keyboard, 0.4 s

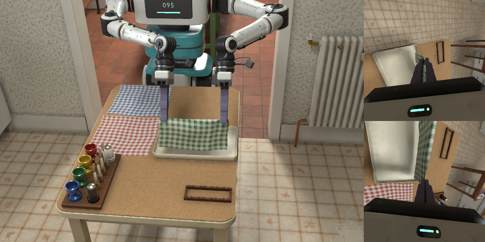R -102 858 1241, -6 87 -49, -11 -49 -86, 2. L 107 858 1215, -6 87 -49, -11 -49 -86, 9. Base. Camera 1017, -3 58 82, 100 5 0

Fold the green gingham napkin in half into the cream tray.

R> a1 s5 k1 x2 L> a1 f1 s5 x4
